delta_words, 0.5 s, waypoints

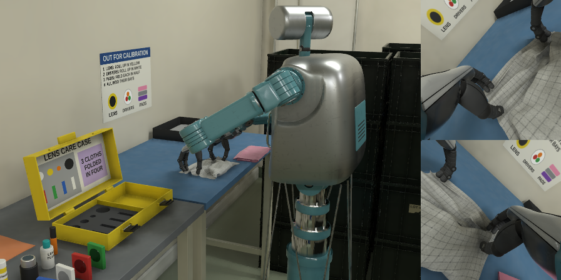R 41 627 2028, -4 100 -1, -88 -3 48, 32, tips 16 25 124, 21 72 126, 4 74 125. L -71 627 1870, 3 100 2, 77 -1 -64, 48, tips 15 -16 124, 21 -79 125, 4 -78 125. Base. Camera 1462, 0 26 97, 100 -1 0

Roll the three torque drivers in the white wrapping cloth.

R right 1 down 2 tipaway 0 open 2t499498500i500500500m500500500 L left 6 away 6 tipnear 1 tipright 1 close 9t500495500i500507500m500506500 B500500500
